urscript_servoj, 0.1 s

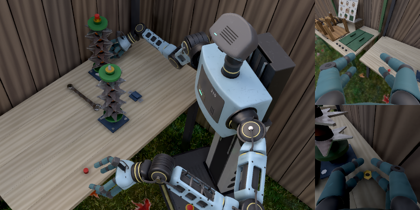R joints -6 29 66 63 76 -71 9, 350 -678 38, 86 0 -50, 0 -100 0, 14, tips 19 -15 131, 19 15 131, -19 17 132, -19 -16 132. L joints 69 63 -47 110 71 -58 109, 606 216 400, 78 -38 -50, -44 -90 0, 54, tips 19 35 131, 19 -35 131, -19 -35 131, -19 35 131. Torso joints 628. Base. Camera 656 730 1429, -25 -56 -79, -94 34 5
servoj([-0.1116, 0.5111, 1.1488, 1.0966, 1.3308, -1.2308, 0.1507]) # right
rq_move(223) # right
set_thumb([0.019, -0.015, 0.131]) # right
set_index([0.019, 0.015, 0.131]) # right
set_middle([-0.019, 0.017, 0.132]) # right
set_ring([-0.019, -0.016, 0.132]) # right
servoj([1.2002, 1.0913, -0.8290, 1.9167, 1.2341, -1.0046, 1.8969]) # left
rq_move(132) # left
set_thumb([0.019, 0.035, 0.131]) # left
set_index([0.019, -0.035, 0.131]) # left
set_middle([-0.019, -0.035, 0.131]) # left
set_ring([-0.019, 0.035, 0.131]) # left
set_torso([0.628])
set_base([0.000, 0.000, 0.0000])

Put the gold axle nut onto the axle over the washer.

servoj([-0.1812, 0.4690, 1.1865, 1.3009, 1.3355, -1.2966, 0.2793]) # right
rq_move(222) # right
set_middle([-0.019, 0.014, 0.131]) # right
set_ring([-0.019, -0.014, 0.131]) # right
servoj([1.2000, 1.0923, -0.8286, 1.9176, 1.2346, -1.0043, 1.8970]) # left
set_base([0.000, 0.000, 0.0004])
